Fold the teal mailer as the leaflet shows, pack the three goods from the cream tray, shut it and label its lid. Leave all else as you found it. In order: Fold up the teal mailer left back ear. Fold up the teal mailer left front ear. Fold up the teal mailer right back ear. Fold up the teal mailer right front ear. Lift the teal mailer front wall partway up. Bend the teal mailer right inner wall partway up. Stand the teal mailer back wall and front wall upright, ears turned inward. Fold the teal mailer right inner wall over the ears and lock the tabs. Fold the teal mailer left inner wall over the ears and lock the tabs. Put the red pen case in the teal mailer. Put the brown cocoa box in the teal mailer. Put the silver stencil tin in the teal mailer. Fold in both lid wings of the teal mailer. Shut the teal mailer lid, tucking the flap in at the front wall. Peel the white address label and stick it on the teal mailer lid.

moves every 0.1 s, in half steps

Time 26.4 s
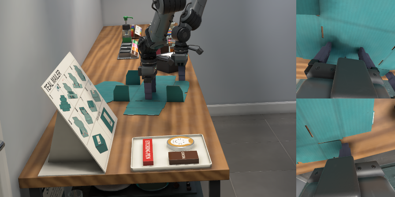C518 R536653765500600501518499598000e578528803 L500652713500600500517500598088e520544643

R498492495
R497482492
R497470488
R495460482
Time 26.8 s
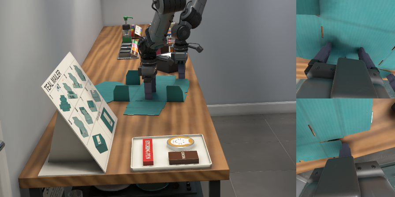C518 R536650765500600501518499598000e579526804 L500652713500600500517500598088e520544643

R494456471
R492456461
R490460448
R487468440495500502500
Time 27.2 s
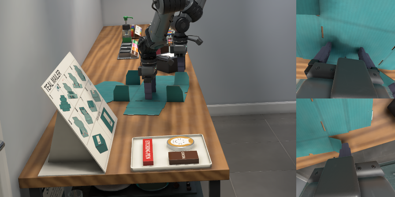C518 R535641761500600502518498598000e581524804 L500652713500600500517500598088e520544643

R487480431488500501500
R487490436484500501500
R489498437483500503500e498506481
R488508438482500505500e494510479
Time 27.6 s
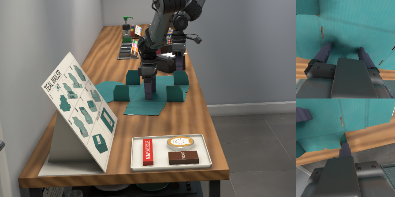C518 R532638745499600492518508598000e581526799 L500652713500600500517500598088e520544643

R490520442480500504500
R491530449481500502500
R492534461488500501500
R494536471495500502500
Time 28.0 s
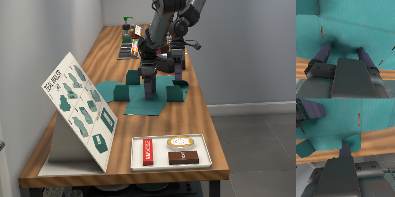C518 R530643733497598480517520596000e578530793 L500652713500600500517500598088e520544643

R497534483
R499528493
R499518497
R500512500
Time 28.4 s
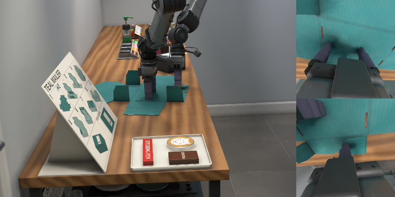C518 R529649730496598479517521596000e575532789 L500652713500600500517500598088e520544643

hold
hold
hold
R501498503
R503474508
